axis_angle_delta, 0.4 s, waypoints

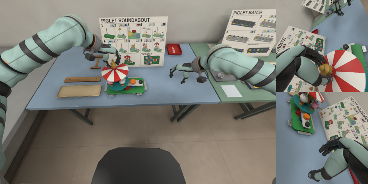R 513 -197 122, 0 0 -100, 70 71 0, 51, tips 13 8 105, 20 71 105, 5 71 106. L 544 129 188, 0 1 -100, -64 77 1, 29, tips 11 -18 104, 20 -60 105, 5 -59 105. Base. Head 1 46. Camera 170 1 518, 54 1 -84, 2 -100 0

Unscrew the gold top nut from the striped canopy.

right position: 0.0 0.0 0.0; rotation: 0.80 0.61 -0.02 0.1; gripper: 5.0; thumb: -0.1 0.0 0.0; index: 0.0 0.0 0.0; middle: 0.0 0.0 0.0
left position: 0.1 0.0 0.0; rotation: -0.01 0.01 -1.00 49.7; gripper: 3.0; thumb: 0.1 0.0 0.0; index: 0.0 0.0 0.0; middle: 0.1 -0.2 0.0
base: 0.0 0.0 0.0
